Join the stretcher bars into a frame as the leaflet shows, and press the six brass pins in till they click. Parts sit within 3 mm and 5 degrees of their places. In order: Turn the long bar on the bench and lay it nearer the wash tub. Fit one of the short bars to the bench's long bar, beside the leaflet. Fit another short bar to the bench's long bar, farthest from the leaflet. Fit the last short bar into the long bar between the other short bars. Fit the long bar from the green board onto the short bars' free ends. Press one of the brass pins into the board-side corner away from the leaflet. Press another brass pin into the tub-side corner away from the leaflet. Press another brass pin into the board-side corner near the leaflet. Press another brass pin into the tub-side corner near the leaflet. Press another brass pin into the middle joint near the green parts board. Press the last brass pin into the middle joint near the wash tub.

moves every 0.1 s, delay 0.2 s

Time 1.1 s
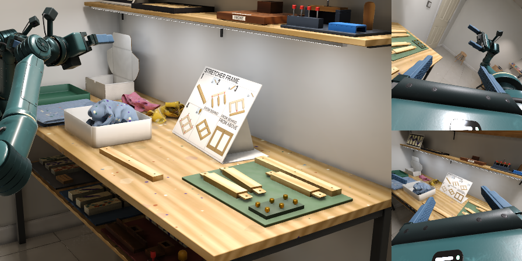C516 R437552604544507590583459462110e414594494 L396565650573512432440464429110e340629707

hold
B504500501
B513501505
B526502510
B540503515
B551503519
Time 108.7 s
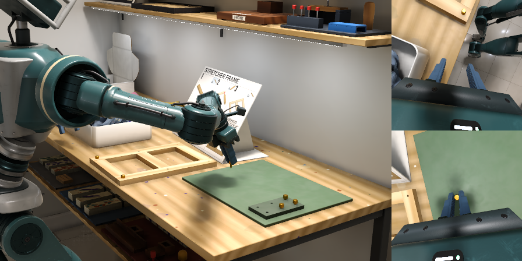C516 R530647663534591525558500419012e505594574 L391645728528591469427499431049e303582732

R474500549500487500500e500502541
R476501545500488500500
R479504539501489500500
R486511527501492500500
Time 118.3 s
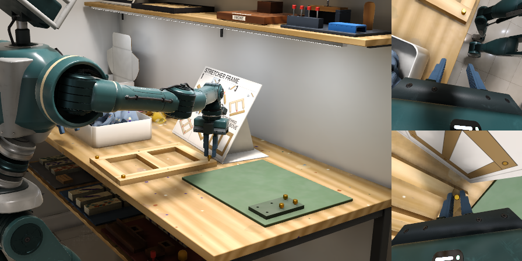C516 R515657702499600497596501473013e491594633 L391645728529591469427499431049e303582732

hold
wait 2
R500500500503500499500
R500499500507500498500
R500499499511500497500
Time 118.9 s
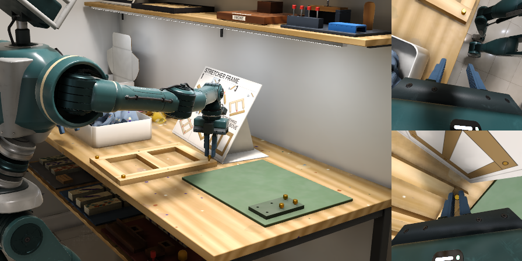C516 R515657702499600498596500474012e492594632 L391645728529591469427499431049e303582732

R500499498513500496500
R500499498514500496500
R500499498515500496500
R500499498515500496500
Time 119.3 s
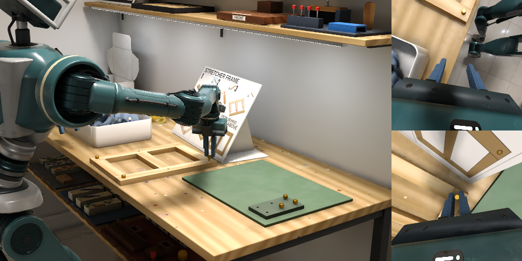C516 R515656702504599515596500474012e499597619 L391645728529591469427499431049e303582732

R500499498515500496500
R500500498515500496500
R500500498514500496500
R500500498511500497500
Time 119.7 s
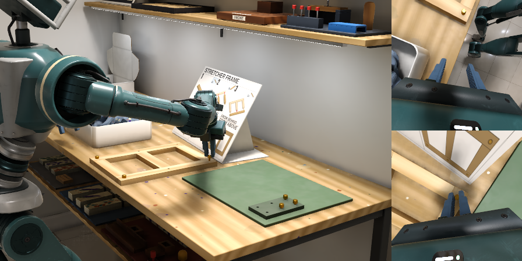C516 R514655701510592537596500474012e503600606 L391645728529591469427499431049e303582732

R500500499509500497500
R500500499507500498500
R500500499506500498500
hold
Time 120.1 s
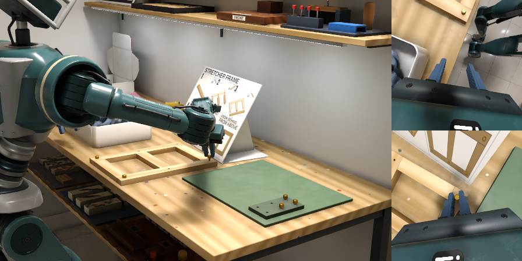C516 R514655700514585550596500474012e503602598 L391645728529591469427499431049e303582732

hold
hold
R500501500
R500503500
R500504500
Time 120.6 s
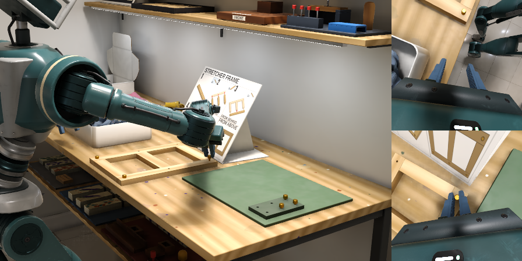C516 R514655700514584553596500474012e503603596 L391645728529591469427499431049e303582732

R500505500
R500506500
hold
hold
R500503500500500500514
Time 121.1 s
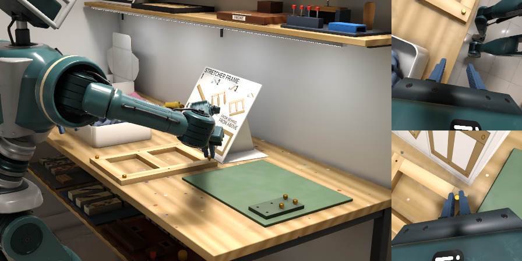C516 R514656700514584553596500474012e503603596 L391645728529591469427499431049e303582732

hold
hold
R500499500
R500498500
